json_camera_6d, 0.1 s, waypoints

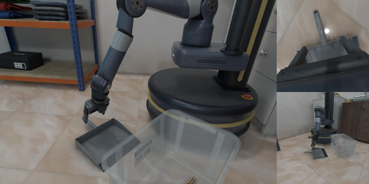R -224 124 846, -31 72 62, 66 -31 69, 97. Camera 608, 3 -90 -44
{"arm": {"position": [-0.224, 0.124, 0.846], "rotation": [-0.690, -0.619, 0.375, 0.656, -0.315, 0.686], "gripper": 0.097}}

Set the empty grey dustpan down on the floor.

{"arm": {"position": [-0.215, 0.097, 0.826], "rotation": [-0.690, -0.616, 0.379, 0.659, -0.320, 0.681], "gripper": 0.109}}
